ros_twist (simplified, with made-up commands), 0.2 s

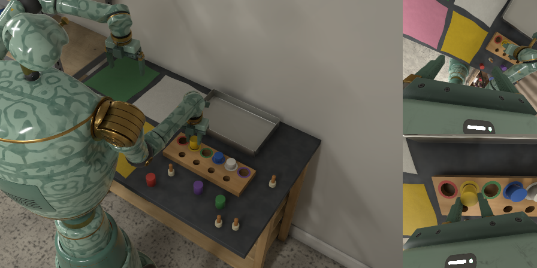R 432 -281 76, 0 0 -100, 1 -100 0, 35. L 410 -39 389, 0 0 -100, 0 -100 0, 110. Base. Camera -640 -722 1413, 62 24 -75, 36 -93 0

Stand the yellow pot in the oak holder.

right_twist: {linear: {x: -0.003, y: 0.001, z: -0.019}, angular: {x: 0.00, y: 0.00, z: 0.00}}
right_gripper: {position: 0.018}
left_twist: {linear: {x: 0.000, y: 0.000, z: 0.000}, angular: {x: 0.00, y: 0.00, z: 0.00}}
left_gripper: {position: 0.110}
cmd_vel: {linear: {x: 0.000, y: 0.000}, angular: {z: 0.00}}
